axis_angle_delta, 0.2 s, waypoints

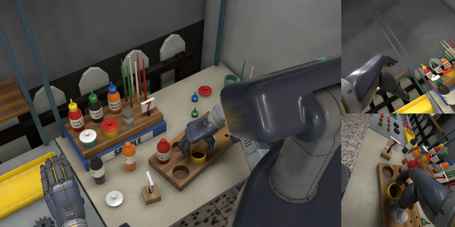R 360 -296 71, 0 -2 -100, 71 70 -2, 51, tips 15 9 124, 24 76 125, 6 76 125, -10 42 56, -22 41 51. L 507 80 254, 75 -44 -50, -43 25 -87, 96, tips 15 12 123, 21 -106 124, 4 -106 125, -13 -107 122, -28 -104 102. Base. Camera 2 336 1070, 39 -54 -75, -81 -59 0

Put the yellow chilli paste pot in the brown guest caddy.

right position: 0.2 0.2 3.5; rotation: 0.07 0.31 -0.95 0.2; gripper: 7.2; thumb: 0.0 -0.9 0.0; index: 0.0 1.3 0.0; middle: 0.0 1.3 0.0; ring: 0.0 -0.1 0.3; little: 0.0 0.0 0.3
left position: 0.0 0.0 0.0; thumb: 0.0 0.0 0.0; index: 0.0 0.0 0.0; middle: 0.0 0.0 0.0
base: 0.0 0.0 0.0
